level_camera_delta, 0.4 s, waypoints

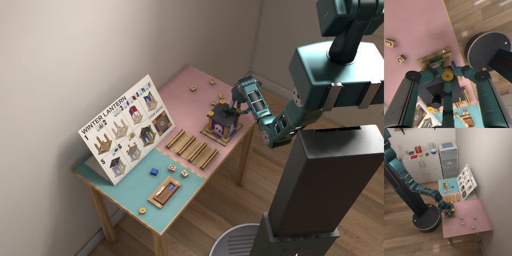R 234 1329 1187, -1 100 1, 2 1 -100, 25, tips 0 -20 153, 19 11 152, -18 10 152. Base. Camera 1469, 1 78 63, 100 -1 0

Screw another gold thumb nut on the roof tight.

R499500499499540500481t500511495i488493494m512493494 B500500500
